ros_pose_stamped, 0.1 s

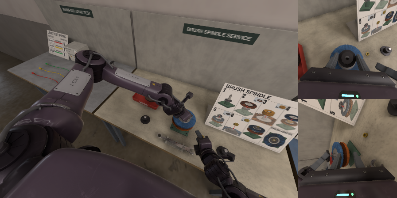R 456 -100 112, 80 30 -52, -37 -43 -82, 38. L 542 -2 157, 55 -35 -76, -54 -84 0, 56. Base. Camera 125 32 709, 57 29 -76, 45 -89 0
right_pose: {position: {x: 0.4558, y: -0.1001, z: 0.1117}, orientation: {x: -0.778, y: 0.394, z: -0.330, w: 0.362}}
right_gripper: {position: 0.0381}
left_pose: {position: {x: 0.5420, y: -0.0021, z: 0.1569}, orientation: {x: 0.899, y: -0.266, z: 0.334, w: 0.097}}
left_gripper: {position: 0.0565}
base: {forward: 0.0000, left: 0.0000, turn_left: 0.000}

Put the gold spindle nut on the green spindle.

right_pose: {position: {x: 0.4561, y: -0.1101, z: 0.1145}, orientation: {x: -0.813, y: 0.398, z: -0.302, w: 0.300}}
left_pose: {position: {x: 0.5414, y: -0.0038, z: 0.1572}, orientation: {x: 0.899, y: -0.267, z: 0.334, w: 0.098}}
left_gripper: {position: 0.0447}
base: {forward: -0.0001, left: 0.0000, turn_left: 0.000}
